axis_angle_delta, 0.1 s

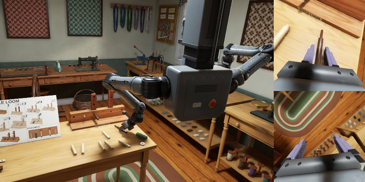R 383 -508 382, 14 6 -99, 91 -41 10, 94. L 463 268 22, 63 32 -71, 46 -89 0, 34. Base. Camera -930 682 836, 89 -33 -33, -33 -94 6

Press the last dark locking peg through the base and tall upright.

left rotation: -0.86 0.10 -0.50 0.1; gripper: 0.0
base: 0.0 0.0 0.0
